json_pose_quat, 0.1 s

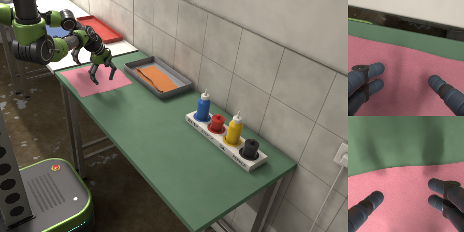R 401 -33 56, 0 0 -100, -100 9 0, 56, tips 0 -38 146, 12 36 147, -12 36 147. L 409 183 57, -1 0 -100, 100 9 -1, 56, tips 0 37 146, 12 -35 147, -12 -36 147. Base. Camera -189 -1252 845, 53 61 -59, 79 -61 8
{"right": {"position": [0.401, -0.033, 0.056], "rotation": [0.002, 0.676, -0.737, 0.000], "gripper": 0.056, "thumb": [0.000, -0.038, 0.146], "index": [0.012, 0.036, 0.147], "middle": [-0.012, 0.036, 0.147]}, "left": {"position": [0.409, 0.183, 0.057], "rotation": [0.003, -0.676, -0.737, 0.003], "gripper": 0.056, "thumb": [0.000, 0.037, 0.146], "index": [0.012, -0.035, 0.147], "middle": [-0.012, -0.036, 0.147]}, "base": [0.000, 0.000, 0.000]}

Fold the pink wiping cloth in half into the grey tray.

{"right": {"position": [0.403, -0.035, 0.023], "rotation": [0.001, 0.675, -0.738, 0.000], "gripper": 0.078, "thumb": [0.000, -0.048, 0.146], "index": [0.012, 0.047, 0.147], "middle": [-0.012, 0.047, 0.147]}, "left": {"position": [0.410, 0.181, 0.024], "rotation": [0.003, -0.680, -0.733, 0.003], "gripper": 0.078, "thumb": [0.000, 0.048, 0.146], "index": [0.012, -0.047, 0.146], "middle": [-0.012, -0.047, 0.147]}}
